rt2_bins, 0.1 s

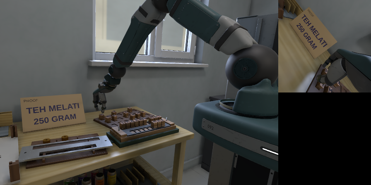R 195 -615 90, -3 -1 -100, 23 -97 0, 17, tips 16 24 124, 15 70 125, 7 43 74. Base. Camera 540 214 365, -56 -80 -20, -82 56 5

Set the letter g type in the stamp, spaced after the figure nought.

0 128 128 128 128 128 128 209 128 128 128 128 128 128 128 128 128 105 128 128
